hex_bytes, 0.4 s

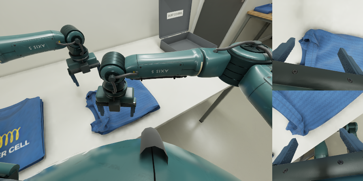R -70 393 235, -7 100 -1, 100 7 0, 99. L -223 397 420, -2 100 3, 87 1 49, 101. Base. Head 6 49. Camera 1323, 0 75 66, 100 0 0

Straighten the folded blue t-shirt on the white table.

81985C7EF7D07DDB3900D8998AD7F98107E37FF000800800800800800
